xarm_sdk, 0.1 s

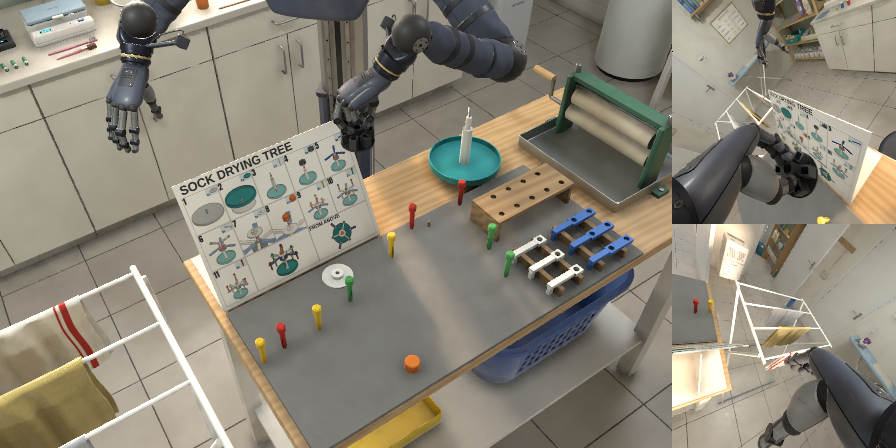R 547 -238 1195, 0 0 -100, 100 0 0, 96, tips 15 -12 123, 21 106 124, 4 106 125, -13 107 122, -28 104 102. L 441 196 1203, 0 0 -100, -47 88 0, 18, tips 14 -29 124, 24 -62 125, 6 -63 125, -10 -43 56, -22 -42 51. Base. Camera 1463 498 1984, -67 -24 -71, -29 96 -5
right.set_servo_cartesian([547.1, -237.7, 1195.1, -179.9, 0.0, 90.0])
right.set_gripper_position(850)
right.move_thumb(15.0, -12.1, 123.1)
right.move_index(21.1, 105.7, 124.2)
right.move_middle(4.0, 106.3, 125.3)
right.move_ring(-12.5, 106.7, 121.6)
right.move_little(-28.2, 104.4, 102.2)
left.set_servo_cartesian([441.2, 196.4, 1202.9, 179.8, -0.2, -152.0])
left.set_gripper_position(160)
left.move_thumb(14.5, -29.3, 124.3)
left.move_index(23.7, -62.3, 125.2)
left.move_middle(6.4, -62.5, 125.3)
left.move_ring(-9.8, -43.2, 55.6)
left.move_little(-21.6, -41.6, 50.8)
base.move(0.0, 0.0, 0.0)

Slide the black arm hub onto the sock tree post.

right.set_servo_cartesian([546.8, -238.2, 1195.2, -180.0, 0.0, 90.0])
right.move_thumb(14.9, -12.0, 123.1)
right.move_index(21.1, 105.6, 124.3)
right.move_ring(-12.6, 106.7, 121.6)
left.set_servo_cartesian([440.9, 195.9, 1203.2, 179.8, -0.2, -152.0])
left.set_gripper_position(24)
left.move_thumb(15.5, -42.9, 120.8)
left.move_index(22.0, -55.2, 123.2)
left.move_middle(6.1, -55.5, 122.8)
left.move_ring(-10.0, -43.0, 55.7)
left.move_little(-21.3, -41.5, 50.9)
base.move(0.1, 0.0, 5.8)
